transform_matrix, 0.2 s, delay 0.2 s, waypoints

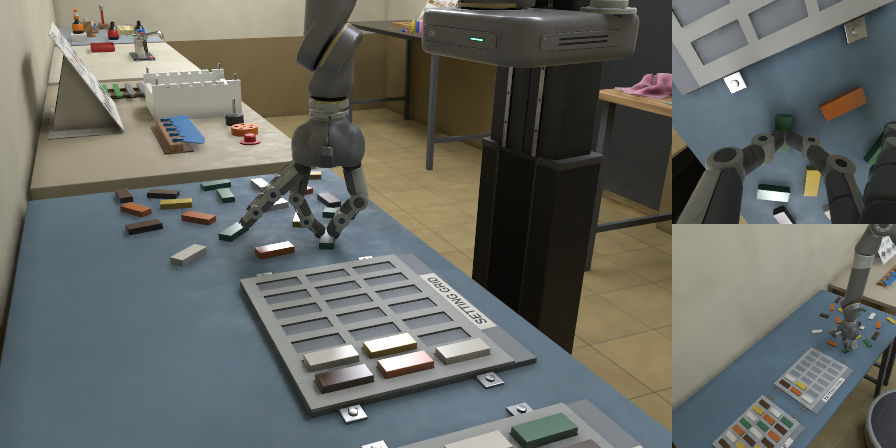R 451 96 33, 2 -1 -100, 85 -53 2, 2, tips 0 -12 175, 30 124 157, 0 13 178, -30 124 157. Base. Camera 900 965 419, -44 -82 -37, -88 47 0
matrix: 0.532 0.846 0.018 0.451 0.847 -0.532 -0.012 0.096 0.000 0.021 -1.000 0.033; gripper: 0.002; thumb: 0.000 -0.012 0.175; index: 0.030 0.124 0.157; middle: 0.000 0.013 0.178; ring: -0.030 0.124 0.157
base: 0.000 0.000 0.000

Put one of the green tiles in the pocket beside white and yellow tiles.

matrix: 0.525 0.851 0.018 0.451 0.851 -0.525 -0.013 0.096 -0.001 0.022 -1.000 0.034; gripper: 0.000; thumb: 0.000 -0.007 0.173; index: 0.030 0.118 0.163; middle: 0.000 0.001 0.173; ring: -0.030 0.118 0.163
